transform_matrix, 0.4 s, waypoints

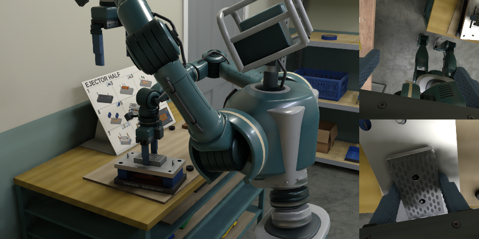R 437 -31 97, 0 0 -100, 16 -99 0, 54. L 348 231 496, 0 0 -100, 0 -100 0, 110. Base. Camera -332 1073 713, 48 -81 -34, -86 -51 0
right matrix: 0.987 0.164 -0.003 0.437 0.164 -0.987 -0.003 -0.031 -0.003 0.003 -1.000 0.097; gripper: 0.054
left matrix: 1.000 0.002 0.000 0.348 0.002 -1.000 0.000 0.231 0.000 0.000 -1.000 0.496; gripper: 0.110
base: 0.000 0.000 0.000

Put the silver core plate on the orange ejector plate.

right gripper: 0.067
left matrix: 1.000 0.002 0.001 0.347 0.002 -1.000 0.000 0.231 0.001 0.000 -1.000 0.496
